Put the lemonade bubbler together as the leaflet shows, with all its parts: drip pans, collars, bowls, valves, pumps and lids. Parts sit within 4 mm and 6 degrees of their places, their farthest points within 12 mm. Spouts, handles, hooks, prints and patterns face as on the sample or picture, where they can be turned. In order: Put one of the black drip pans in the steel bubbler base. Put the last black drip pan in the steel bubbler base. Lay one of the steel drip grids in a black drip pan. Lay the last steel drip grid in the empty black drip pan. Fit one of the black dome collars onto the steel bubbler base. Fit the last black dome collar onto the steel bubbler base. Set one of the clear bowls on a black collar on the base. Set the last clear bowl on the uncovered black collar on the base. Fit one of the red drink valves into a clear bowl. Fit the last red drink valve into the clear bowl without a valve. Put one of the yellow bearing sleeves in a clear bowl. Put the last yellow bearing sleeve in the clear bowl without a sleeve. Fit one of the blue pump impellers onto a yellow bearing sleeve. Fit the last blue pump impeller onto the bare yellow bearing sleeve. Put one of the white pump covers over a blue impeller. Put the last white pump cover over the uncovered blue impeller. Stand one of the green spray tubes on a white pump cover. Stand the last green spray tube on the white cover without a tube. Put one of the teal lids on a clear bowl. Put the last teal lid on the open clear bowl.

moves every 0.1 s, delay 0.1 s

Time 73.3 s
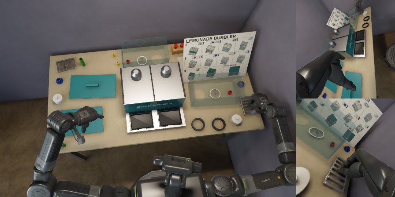C568 R650823368499600509488491599000t514540624i521549625m504551625r488551622l473553609e655774263 L431761322495600495425493434065t515508624i515399625m506457574r490460566l478461559e385753252

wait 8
R500497500t501502499l500501500
R500495500t501497499i501508501m500505500r500505500l499505500
R499494499t500490500i501514502m500511501r500511500l500508500
R499495499t500487500i502517501m500514500l500510500
Rt500490500i500515500r500510500l500508500
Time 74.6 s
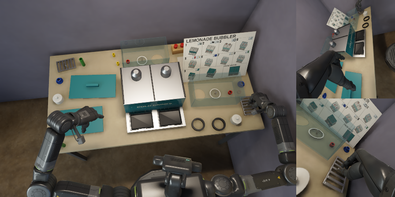C568 R650822368499600509488491599017t514530624i523561628m504563625r488561622l472562609e655774263 L431760322495600495425493434065t515508624i515399625m506457574r490460566l478461559e385753252

Ri499511499l500507500
Rt501499500i499503499
hold
Ri500498499
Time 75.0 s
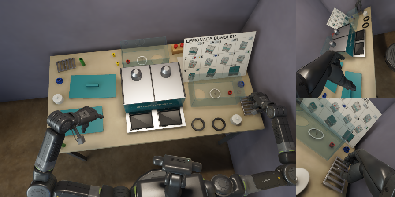C568 R650822368499600509488491599023t515528624i521565625m504566625r487566622l472568609e655774263 L431761322495600495425493434065t515508624i515399625m507457574r490460566l478461559e385753252

hold
Rt501501500i500499499
hold
Rt500501500
R500503499
R500510499
R500515499
R500515499
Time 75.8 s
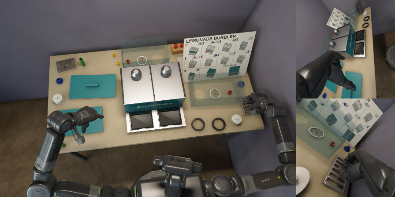C568 R650827368499600509488491599022t515528624i521565625m504566625r487566622l472568609e655774263 L431761322495600495425493434065t515508624i515399625m507457574r490460566l478461559e385753252

R500511499t500504500i500497500m500496500r500496500l500497500
R499505499
Rt500503500i500497500
Rt500503499i499499500
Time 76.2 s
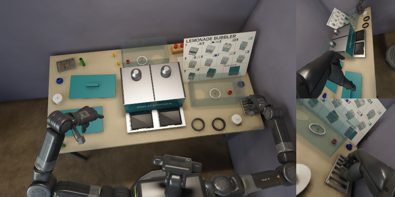C568 R650829368499600509488491599015t515532624i521562625m504562625r487562622l472565609e655774263 L431760322495600495425493434065t515508624i515399625m507457574r490460566l478461559e385753252

R500499499t501508498i499497499m500498499
Rt501510497i500496499m500498499r500496500l500495500
Rt500498501i500500501m500499500r500497500l500497500
Rt499493502i500499501m500497501r500494500l500494500
